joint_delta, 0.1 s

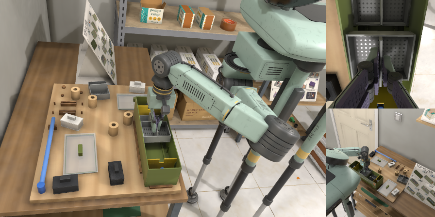R joints -86 102 70 136 -112 -97 37, 521 87 127, -1 4 -100, -100 0 1, 3. Torso joints 605. Base. Camera 730 754 779, -24 -74 -63, -97 18 16

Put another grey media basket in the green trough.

R504497518516523507486497 B500500500
